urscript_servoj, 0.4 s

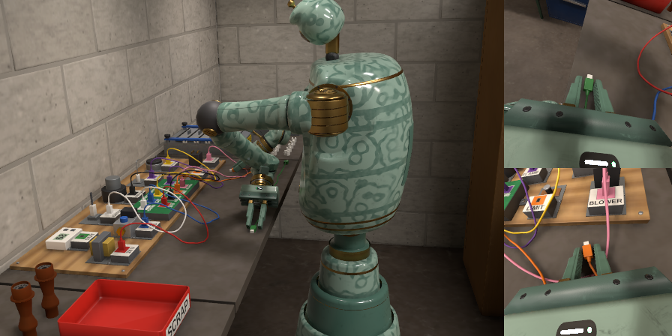R joints 70 84 -111 119 -14 -29 -71, 436 -368 15, 78 20 -60, 25 -97 0, 23. L joints 94 -9 -134 108 141 -123 69, 264 150 18, 2 82 -58, 100 -1 1, 23. Torso joints 362. Base. Camera -35 1531 641, 20 -93 -31, -98 -20 -4
servoj([1.2245, 1.4722, -1.9350, 2.0847, -0.2467, -0.5066, -1.2450]) # right
rq_move(201) # right
servoj([1.6358, -0.1541, -2.3332, 1.8880, 2.4562, -2.1392, 1.2016]) # left
rq_move(202) # left
set_torso([0.362])
set_base([0.000, 0.000, 0.0000])

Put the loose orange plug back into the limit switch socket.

servoj([1.2175, 1.4683, -1.9357, 2.0770, -0.2625, -0.5013, -1.2338]) # right
rq_move(255) # right
servoj([1.6364, -0.1553, -2.3329, 1.8863, 2.4582, -2.1401, 1.2006]) # left
set_base([0.000, 0.000, -0.0007])
